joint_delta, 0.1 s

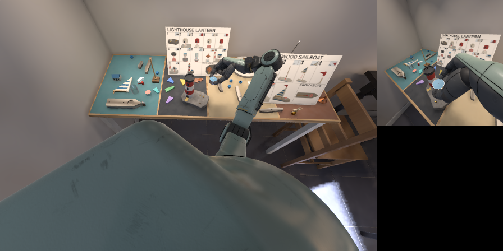R joints -24 40 80 59 -107 -7, 509 416 241, -66 22 -72, 32 95 0, 19, tips 20 30 149, 20 82 150, 8 54 76, -13 51 68. Torso joints 667. Base. Head 53 63. Camera 66 51 788, 28 37 -89, 80 -60 0

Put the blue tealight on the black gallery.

R502502494501500497485t501510498i502490498m500500500r500500500 B484500511
